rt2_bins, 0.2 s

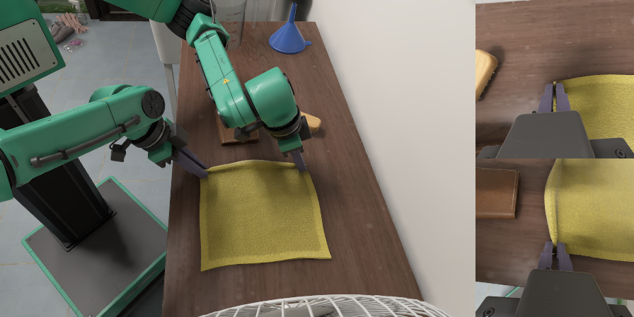R 348 216 17, 36 40 -84, 74 -67 0, 7. L 495 375 17, 28 30 -91, 74 -67 0, 4. Camera 634 -28 566, -37 47 -80, 75 66 4

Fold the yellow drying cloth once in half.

0 129 127 128 128 128 128 240 129 127 127 128 128 128 242
